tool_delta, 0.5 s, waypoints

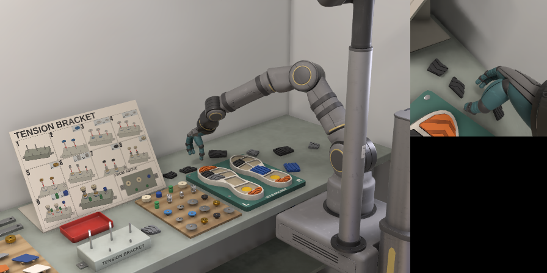R -59 784 1807, 1 100 0, -57 1 82, 48, tips 13 9 105, 18 70 105, 4 69 105. Base. Camera 844, -1 37 93, 100 4 0

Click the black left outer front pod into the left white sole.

R500505503499501497501i500500500m500500500 B500500500
